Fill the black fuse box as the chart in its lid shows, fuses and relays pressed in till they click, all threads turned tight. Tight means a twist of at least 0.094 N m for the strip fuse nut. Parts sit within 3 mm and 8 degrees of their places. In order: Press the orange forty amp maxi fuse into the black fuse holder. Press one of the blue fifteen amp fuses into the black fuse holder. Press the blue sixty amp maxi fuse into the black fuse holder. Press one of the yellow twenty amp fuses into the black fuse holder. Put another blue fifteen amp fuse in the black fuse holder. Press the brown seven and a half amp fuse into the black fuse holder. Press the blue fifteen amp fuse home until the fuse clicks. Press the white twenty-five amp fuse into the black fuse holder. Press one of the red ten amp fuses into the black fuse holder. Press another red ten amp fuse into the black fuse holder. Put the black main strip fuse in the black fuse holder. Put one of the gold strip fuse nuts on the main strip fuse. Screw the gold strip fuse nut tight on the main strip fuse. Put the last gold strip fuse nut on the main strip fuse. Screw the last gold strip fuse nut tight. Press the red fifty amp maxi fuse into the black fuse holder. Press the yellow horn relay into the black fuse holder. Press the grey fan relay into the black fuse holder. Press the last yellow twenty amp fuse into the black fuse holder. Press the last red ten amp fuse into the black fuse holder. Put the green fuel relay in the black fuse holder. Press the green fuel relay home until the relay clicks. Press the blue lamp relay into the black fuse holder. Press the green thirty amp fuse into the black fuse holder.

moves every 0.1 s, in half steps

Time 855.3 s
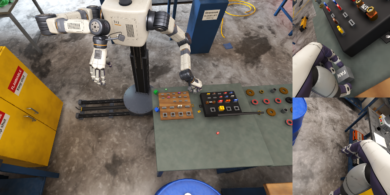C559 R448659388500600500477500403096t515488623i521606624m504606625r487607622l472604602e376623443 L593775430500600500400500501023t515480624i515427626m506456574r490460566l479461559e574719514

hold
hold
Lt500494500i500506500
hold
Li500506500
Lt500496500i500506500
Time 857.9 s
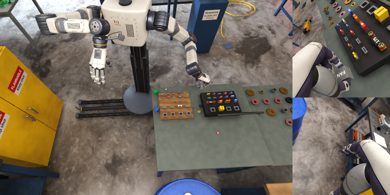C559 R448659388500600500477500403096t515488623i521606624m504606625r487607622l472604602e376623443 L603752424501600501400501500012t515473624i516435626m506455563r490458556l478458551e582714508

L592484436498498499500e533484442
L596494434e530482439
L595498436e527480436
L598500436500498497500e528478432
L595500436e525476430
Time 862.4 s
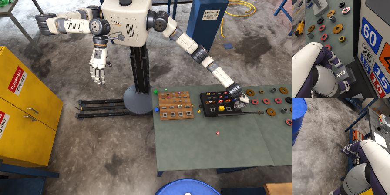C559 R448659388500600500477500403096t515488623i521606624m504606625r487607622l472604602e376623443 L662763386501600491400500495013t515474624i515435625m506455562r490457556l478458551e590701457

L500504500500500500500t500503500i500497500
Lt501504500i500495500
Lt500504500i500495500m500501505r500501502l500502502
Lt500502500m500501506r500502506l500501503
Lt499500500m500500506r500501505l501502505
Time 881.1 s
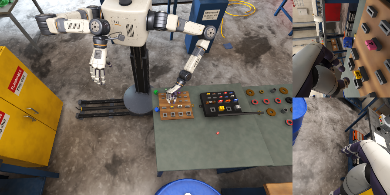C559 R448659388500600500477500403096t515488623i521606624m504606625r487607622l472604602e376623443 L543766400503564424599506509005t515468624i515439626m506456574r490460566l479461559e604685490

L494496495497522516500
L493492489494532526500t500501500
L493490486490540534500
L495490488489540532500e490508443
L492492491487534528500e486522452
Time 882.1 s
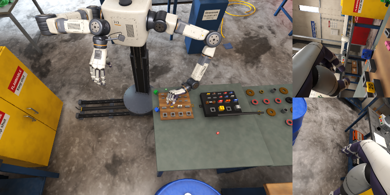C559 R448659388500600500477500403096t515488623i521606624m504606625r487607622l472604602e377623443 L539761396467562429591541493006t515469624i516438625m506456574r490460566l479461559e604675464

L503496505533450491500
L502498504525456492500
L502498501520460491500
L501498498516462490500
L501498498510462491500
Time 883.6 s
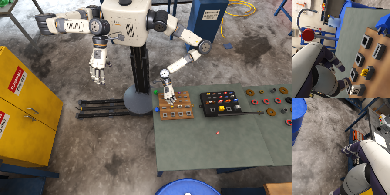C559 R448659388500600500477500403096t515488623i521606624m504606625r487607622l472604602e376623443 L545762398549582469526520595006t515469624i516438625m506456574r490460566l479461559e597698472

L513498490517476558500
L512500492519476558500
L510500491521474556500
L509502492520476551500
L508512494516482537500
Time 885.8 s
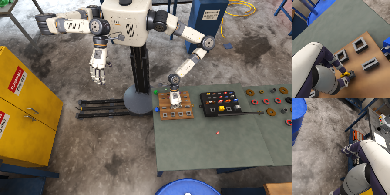C559 R448659388500600500477500403096t515488623i521606624m504606625r487607622l472604602e376623443 L544773396501600495492505600001t515465624i516443626m506456574r490460566l479461559e600691472

Lt500496500i501505500
Lt500496500i501505499
Lt500498499
Lt501494498i501509497m500500498r500500498l500500499
Lt501489496i502513495m500500497r500500497l500500497
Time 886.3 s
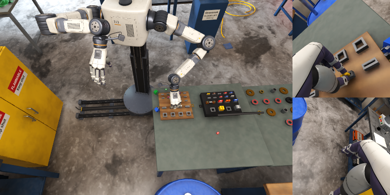C559 R448659388500600500477500403096t515488623i521606624m504606625r487607622l472604602e376623443 L544773396501600495492505600000t515463624i517446626m506456574r490460566l479461559e600691472

Lt501488496i502513495m500500497l501500497
L500498500t501487496i502513495m500500497r500500497
L500492500m500500497r500500497l501499498
L502484501m500500497l500500498
L502476501m500500497r500500497l500500498
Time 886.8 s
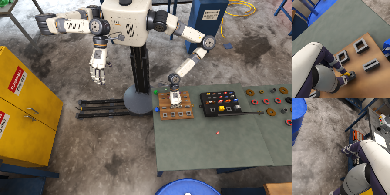C559 R448659388500600500477500403096t515488623i521606624m504606625r487607622l472604602e376623443 L544772396501600495492505600000t515462624i516447626m506456569r490460561l479460555e601689472

L500470500m500500497l500500498
L498480499
Lm500500497r500499497l500499498
L500500500
hold
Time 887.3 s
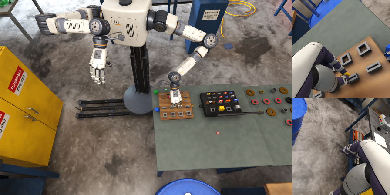C559 R448659388500600500477500403096t515488623i521606624m504606625r487607622l472604602e376623443 L544768396501600495492505600000t515462624i516447626m506456564r490459557l479459552e602686471

Lm500499498r499499499l500499499
Le497516513
Le492536532
Lr500498499e484550547
Le479556553
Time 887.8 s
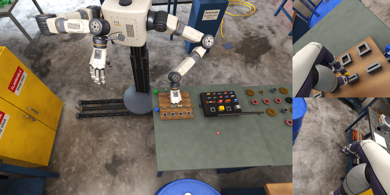C559 R448658388500600500477500403096t515488623i521606624m504606625r487607622l472604602e376623443 L544768396500600495492505600000t515462624i516447626m506455563r490457556l478458551e600692477

L500500500e472560555
Le465564554
Le457566555
Le451566553
Le443564549
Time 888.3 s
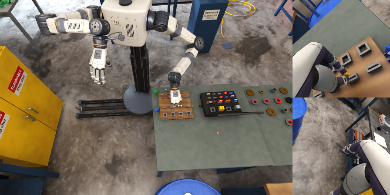C559 R448659388500600500477500403096t515488623i521606624m504606625r487607622l472604602e376623443 L544768396500600495492505600000t515462624i516447626m506455563r490457556l478458551e590709491

L500500500e438564547
Le430562543
Le424560538
Le419556532
Le416552526
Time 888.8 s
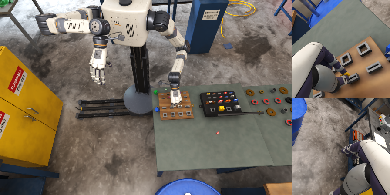C559 R448659388500600500477500403096t515488623i521606624m504606625r487607622l472604602e376623443 L544768396500600495492505600000t515462624i516447626m506455563r490457556l478458551e571725501

Le435536516
L500500500
hold
hold
hold
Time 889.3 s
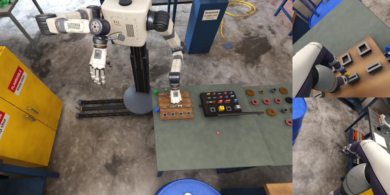C559 R448659388500600500477500403096t515488623i521606624m504606625r487607622l472604602e376623443 L544768396501600495492505600000t515462624i516447626m506455563r490457556l478458551e563730503

L500484500
L502466501t502487495
L514446502
L530438504
L553452508502502501500
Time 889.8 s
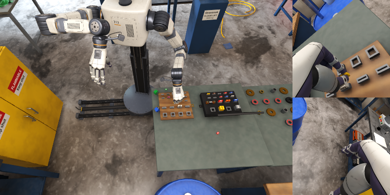C559 R448659388500600500477500403096t515488623i521606624m504606625r487607622l472604602e376623443 L549756397501600495493505600000t515462624i516447626m506455563r490457556l478458551e567727502

L575472510
L586488512501502498500
L588496513501502498500
L588500513
L586500512
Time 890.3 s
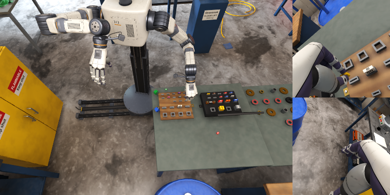C559 R448659388500600500477500403096t515488623i521606624m504606625r487607622l472604602e376623443 L572754401501600496494504600000t515462624i516447626m506455563r490457556l478458551e578717508

L586500512500502500500
L591500513
L589502512
L586502512
L588500513501502498500
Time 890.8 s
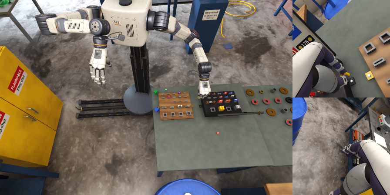C559 R448659388500600500477500403096t515488623i521606624m504606625r487607622l472604602e376623443 L595754404500600496495504600000t515462624i516447626m506455563r490457556l478458551e585709512

L588500513
L586500512e515482494
L588500513502500501500e513486490
L589500512
L586504512501502498500
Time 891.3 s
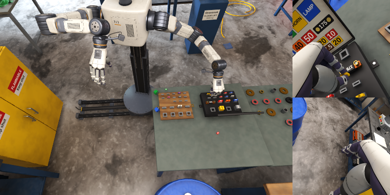C559 R448659388500600500477500403096t515488623i521606624m504606625r487607622l472604602e376623443 L618754408500600497497503600000t515462624i516447626m506455563r490457556l478458551e590703510

L570518509
L550536508500502500500
L527542505
L509538502
L500522500
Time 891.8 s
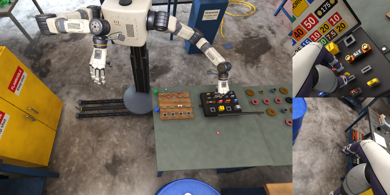C559 R448659388500600500477500403096t515488623i521606624m504606625r487607622l472604602e376623443 L628763410500600497498503600000t515462624i516447626m506455563r490457556l478458551e591704506

hold
hold
hold
hold
L500508500500504500500
L500514500500508500500
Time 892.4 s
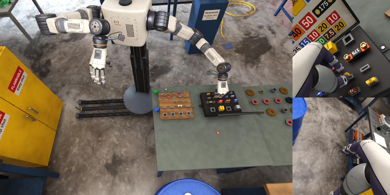C559 R448659388500600500477500403096t515488623i521606624m504606625r487607622l472604602e376623443 L628764410500600497500503600000t515462624i516447626m506455563r490457556l478458551e590705506

L500518500
L500516503503502500500
L499514504
Lt502489496
hold
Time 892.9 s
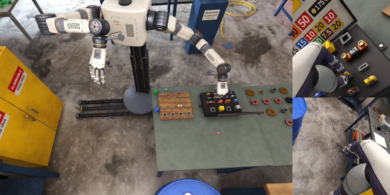C559 R448659388500600500477500403096t515488623i521606624m504606625r487607622l472604602e376623443 L628765410500600498502502600000t516461623i516446626m506455563r490457556l478458551e590705504

hold
L506512505t502485495i503518493
L509512505t502484494i503519492
L508512506i503520491
L503512505
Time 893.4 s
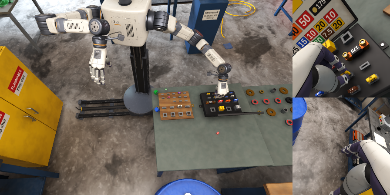C559 R447659388500600500477500403096t515488623i521606624m504606625r487607622l472604602e376623443 L629766410500600498502502600000t517461623i517446626m506455563r490457556l478458551e591705504

L496514505
L492512504
L493512505
hold
hold
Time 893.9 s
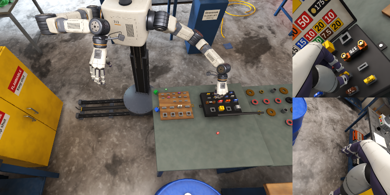C559 R448658388500600500477500403096t515488623i521606624m504606625r487607622l472604602e376623443 L628766410500600498502502600000t515461623i516446626m506455563r490457556l478458551e590706504

hold
L493514505t503482493i504522490
L491514505
hold
hold
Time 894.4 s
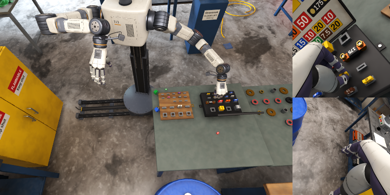C559 R448658388500600500477500403096t515488623i521606624m504606625r487607622l472604602e376623443 L627766410501600497502502600000t515461623i517446626m506455563r490457556l478458551e590706505

L505514504
L512514505
hold
L506514505
hold
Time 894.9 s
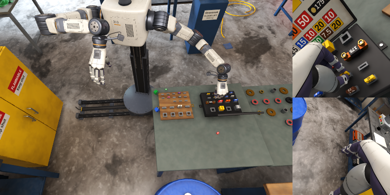C559 R447659388500600500477500403096t515488623i521606624m504606625r487607622l472604602e376623443 L628766410500600498502502600000t516461623i517447626m506455563r490457556l478458551e590706504

hold
L506514505i504524489
L509516505t502481493
Lt501481492
hold
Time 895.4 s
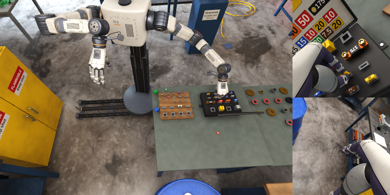C559 R447659388500600500477500403096t515488623i521606624m504606625r487607622l472604602e376623443 L628766410500600498502502600000t516461623i516447626m506455563r490457556l478458551e590706504

L499516504
L493516505
L493516505
hold
hold
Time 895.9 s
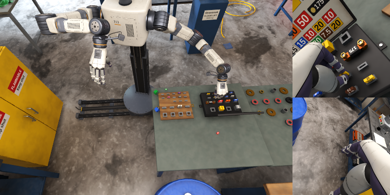C559 R448658388500600500477500403096t515488623i521606624m504606625r487607622l472604602e377623443 L628766410500600497502503600000t515460623i516446626m506455563r490457556l478458551e590706504

L500506503502500501500t503482493i505523489
L502500501500500500500t502487496i503517493
L501500498t501496499i501506498
L500500500t500500499i500498500
Lt499502499i499496500
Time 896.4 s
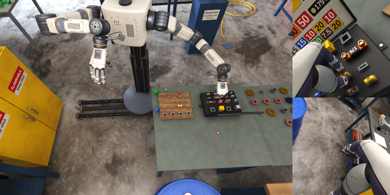C559 R448658388500600500477500403096t515488623i521606624m504606625r487607622l472604602e376623443 L628766410501600497502502600000t516463624i516445626m506455563r490457556l478458551e590706505

Lt499504500i499495500
Lt500507500i499491499m500502503r500502504l500501501
Lt500507501i499493500m500501504r500501503l501502505
Lt500503501i500496500m500501508r500502507l500501504
L500496500t500500501r500501504l500501503
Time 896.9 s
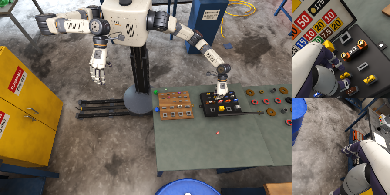C559 R448658388500600500477500403096t515488623i521606624m504606625r487607622l472604602e376623443 L628766410500600498502502600008t515470624i515437626m506457569r490459561l478460555e590706505

L500484500500496500500i500501500m500500503r500500504l500500502
L500472500500488500500t500499500m500500502r500500502
L500478500502468501500m500500502r500500502l501500502
L500488500500448503500t500494500i501506500m500500504r500501503l501501503
L499494502499438502500r500501502
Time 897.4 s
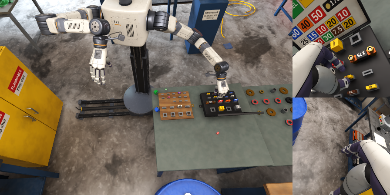C559 R448659388500600500477500403096t515488623i521606624m504606625r487607622l472604602e376623443 L628761410500600498474502597003t515466625i516440626m506457574r490459566l479461559e589705508

L500494500500434500500t500494500i500506500
L500494500502432501500t500495499i500505499m500500499
L501494498502430501500t500499500i500501500m499500500
L501496498502432501500
L500496500502434501500
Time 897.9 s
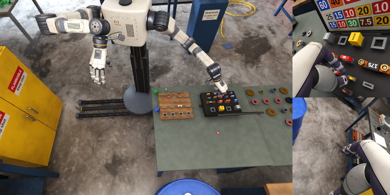C559 R448659388500600500477500403096t515488623i521606624m504606625r487607622l472604602e376623443 L628760410500600499423501563000t515462625i516444626m506457574r490460566l479461559e580717505

L500496500502432501500
L500494500503432500500m501500500
L500494500503434500500
L500498500503436500500
L500504500502450501500
